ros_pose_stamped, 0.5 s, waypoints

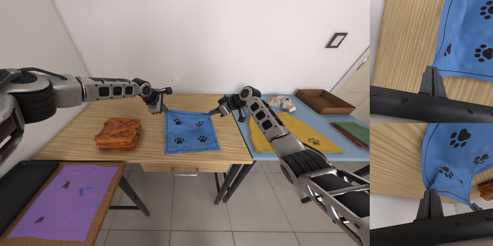R 649 -149 934, 44 51 -74, -80 60 -6, 2. L 661 104 943, 46 -31 -83, -87 1 -49, 2. Base. Head 0 42. Camera 123 0 1331, 74 0 -67, 0 -100 0
right_pose: {position: {x: 0.6491, y: -0.1491, z: 0.9344}, orientation: {x: -0.424, y: 0.830, z: 0.138, w: 0.336}}
right_gripper: {position: 0.0018}
left_pose: {position: {x: 0.6610, y: 0.1035, z: 0.9427}, orientation: {x: -0.645, y: 0.707, z: -0.282, w: 0.068}}
left_gripper: {position: 0.0017}
base: {forward: 0.0000, left: 0.0000, turn_left: 0.000}
head: {pan: -0.001, tilt: 0.732}

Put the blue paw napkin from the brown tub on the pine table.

right_pose: {position: {x: 0.5551, y: -0.1542, z: 0.8602}, orientation: {x: -0.416, y: 0.813, z: 0.154, w: 0.377}}
right_gripper: {position: 0.0000}
left_pose: {position: {x: 0.5296, y: 0.1002, z: 0.8644}, orientation: {x: -0.614, y: 0.697, z: -0.344, w: 0.137}}
left_gripper: {position: 0.0000}
head: {pan: -0.003, tilt: 0.732}
